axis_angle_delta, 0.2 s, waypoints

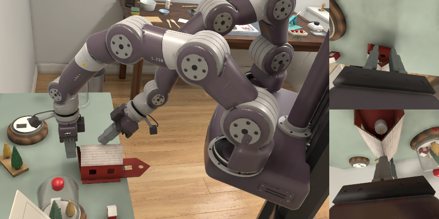R 448 106 129, 52 38 -76, -59 81 0, 0. L 526 165 95, -5 -4 -100, 58 -81 0, 30. Base. Camera 77 770 800, 23 -79 -57, -92 -37 15

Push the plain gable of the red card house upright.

right position: 0.0 0.1 -0.2
left position: 0.7 0.6 0.2; rotation: -0.89 0.26 0.38 0.1
base: 0.0 0.0 0.0
